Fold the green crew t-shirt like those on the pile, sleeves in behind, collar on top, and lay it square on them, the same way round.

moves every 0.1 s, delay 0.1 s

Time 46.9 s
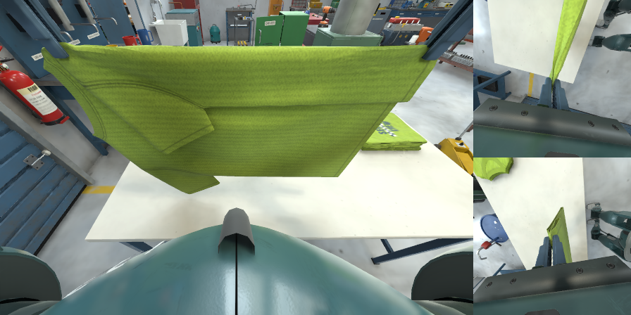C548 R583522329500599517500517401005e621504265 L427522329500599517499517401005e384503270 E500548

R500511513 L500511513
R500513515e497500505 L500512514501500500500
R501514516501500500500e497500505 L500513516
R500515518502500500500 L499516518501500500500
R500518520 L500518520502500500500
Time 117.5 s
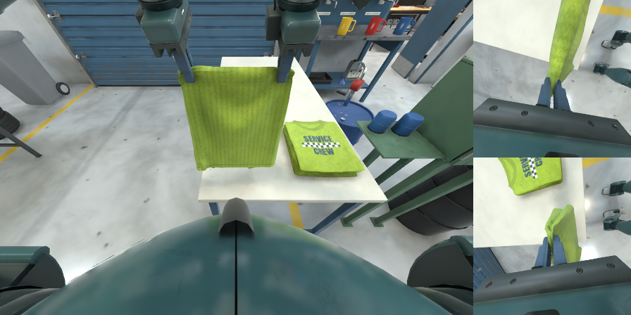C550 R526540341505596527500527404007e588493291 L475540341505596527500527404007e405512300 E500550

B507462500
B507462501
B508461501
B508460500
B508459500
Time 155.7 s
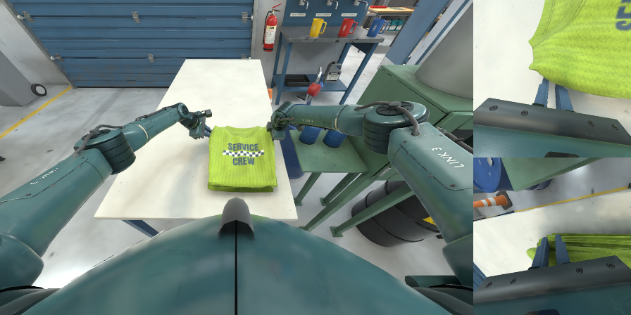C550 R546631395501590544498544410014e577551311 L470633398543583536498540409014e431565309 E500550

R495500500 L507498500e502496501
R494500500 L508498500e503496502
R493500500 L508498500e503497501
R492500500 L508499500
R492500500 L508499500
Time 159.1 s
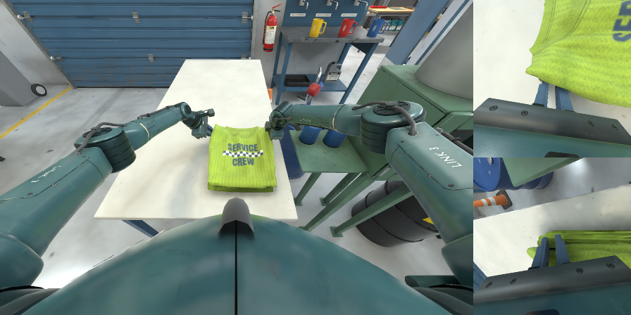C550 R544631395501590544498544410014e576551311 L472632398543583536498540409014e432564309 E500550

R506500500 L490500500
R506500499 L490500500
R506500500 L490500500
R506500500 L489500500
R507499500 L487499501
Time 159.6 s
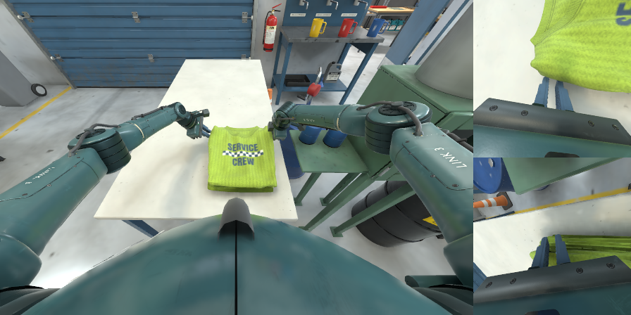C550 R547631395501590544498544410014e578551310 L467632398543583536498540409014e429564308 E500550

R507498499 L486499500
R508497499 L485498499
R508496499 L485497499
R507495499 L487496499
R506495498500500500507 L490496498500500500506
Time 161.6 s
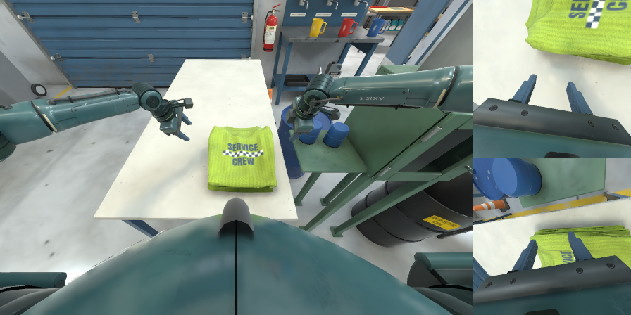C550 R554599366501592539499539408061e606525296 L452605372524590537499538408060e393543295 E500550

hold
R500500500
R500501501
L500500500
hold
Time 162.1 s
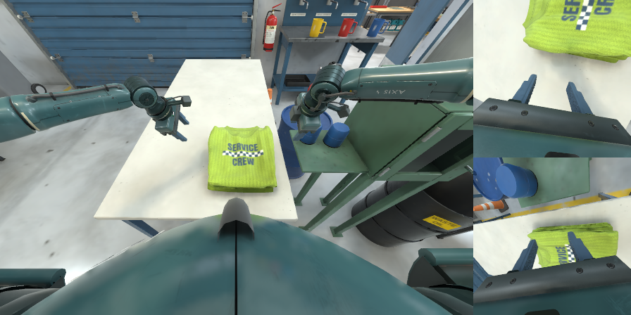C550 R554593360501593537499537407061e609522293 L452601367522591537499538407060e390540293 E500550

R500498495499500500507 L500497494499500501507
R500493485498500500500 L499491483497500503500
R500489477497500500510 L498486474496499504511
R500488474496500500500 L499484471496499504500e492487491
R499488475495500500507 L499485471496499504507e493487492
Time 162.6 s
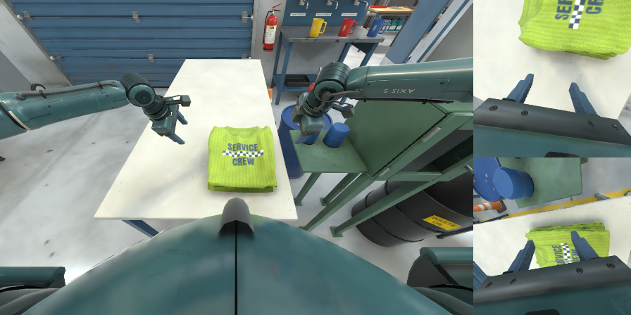C550 R554591355501594535499535406075e611521291 L452597361518592534498535406074e388538291 E500550

R499488476496500500500 L499486472496499504500e493489492
R499489476496500500507 L499486472496499504507
R499488475496501500500 L499485472495499504500
R499488475495500500507 L499485472495499504507
R500489476495500500500 L498485473496499504500
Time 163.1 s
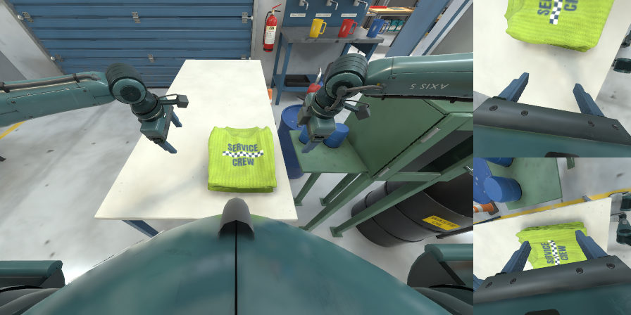C550 R553585342501596528498528404089e615518286 L451590346511596527498528404088e385533287 E500550

R500489476496500500507 L498485472496499504507
R499488475496500500500 L499485472496499504500
R499488475496500500507 L499485472495499504507
R499489475496500500500e504494490 L499485472495499504500e499489496
R500491481496500500500e503494492 L499489478497499503500
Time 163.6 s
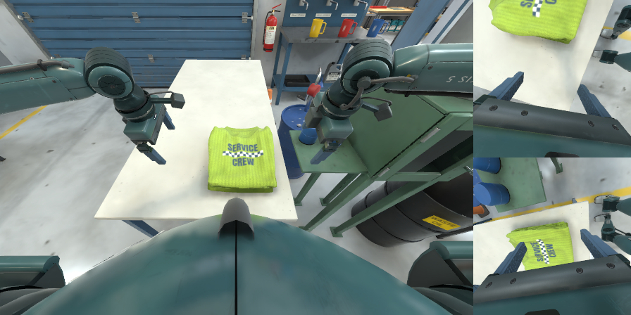C550 R553579328501598521499521402110e618516281 L450582330503598520498520402110e383529284 E500550

R500496491
L500499498
L500501501499500500500
R500500500
hold
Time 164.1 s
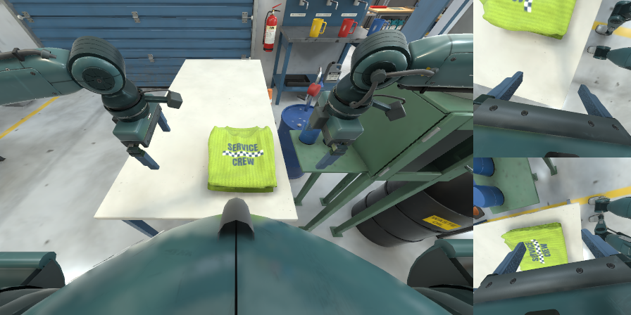C550 R553576323500599517499517401110e619514279 L450578325500598518499518402110e383526283 E500550

hold
hold
hold
hold
hold
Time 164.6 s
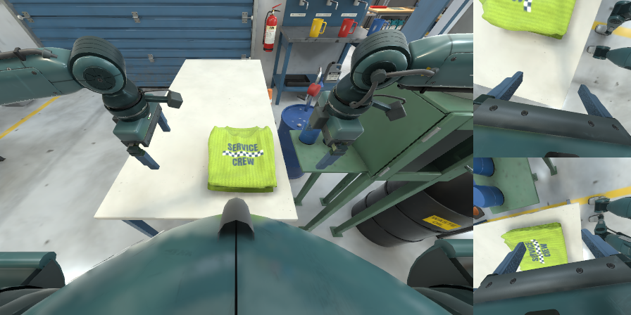C550 R553576323500599517499517401110e619514279 L450578325500598517499517402110e383526283 E500550

hold
hold
hold
hold
hold
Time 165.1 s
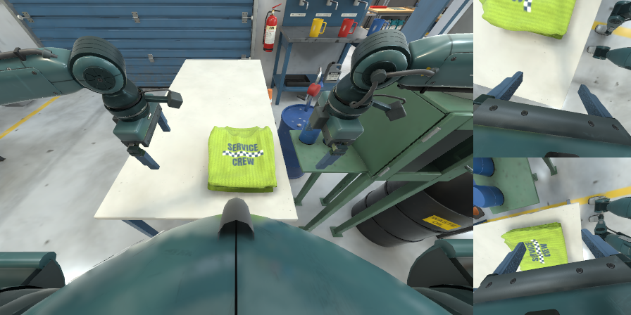C550 R553576323500599517499517401110e619514279 L450578325500598517499517402110e383526283 E500550

done
